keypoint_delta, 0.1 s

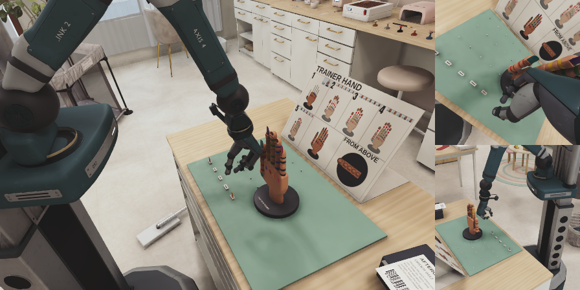R -7 550 622, -45 87 -20, 81 49 32, 7, tips 20 19 124, 20 41 116, 5 40 64. Base. Camera 685, -7 58 81, 99 12 0

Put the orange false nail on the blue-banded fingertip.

R492547519500500499507503502t500500500i500500500m500501501 B500500500
